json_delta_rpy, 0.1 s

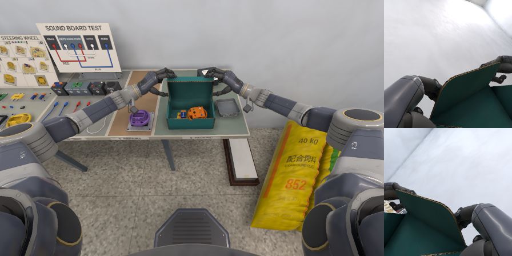R 661 -89 206, 39 78 -50, 26 42 87, 82, tips 16 -2 125, 24 95 126, 6 95 125, -10 40 66, -21 39 59. L 656 101 208, 42 -76 -49, -28 41 -87, 82, tips 15 2 124, 24 -95 125, 7 -94 125, -10 -40 66, -21 -39 60. Base. Head 0 54. Camera 107 0 632, 58 0 -81, 0 -100 0

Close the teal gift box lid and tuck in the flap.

{"right": {"position": {"x": -0.4, "y": 0.1, "z": 0.0}, "rotation": {"roll": -0.2, "pitch": 0.1, "yaw": 0.2}, "grip": 0.82, "thumb": {"thumb_x": -0.7, "thumb_y": 1.1, "thumb_z": -0.5}, "middle": {"middle_x": 0.0, "middle_y": -1.1, "middle_z": 0.0}}, "left": {"position": {"x": -0.3, "y": 0.4, "z": -0.3}, "rotation": {"roll": 0.1, "pitch": 0.2, "yaw": -0.1}, "grip": 0.83}}
